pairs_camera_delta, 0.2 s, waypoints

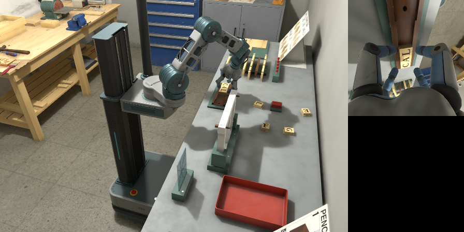R 302 -184 1697, -14 53 84, -40 -80 44, 71, tips 0 -45 157, 44 0 157, 0 45 157, -45 0 158. Base. Camera 1758, -3 -80 -60

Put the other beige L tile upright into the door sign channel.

position x=+50 y=+18 z=-27 rotation rx=-4.2 ry=+1.5 rz=+4.8 grip=-1 thumb thumb_x=+0 thumb_y=+0 thumb_z=+0 index index_x=+0 index_y=+0 index_z=+0 middle middle_x=+0 middle_y=+0 middle_z=+0 ring ring_x=+0 ring_y=+0 ring_z=+0 | base forward=+0 left=+0 turn_left=+0.0
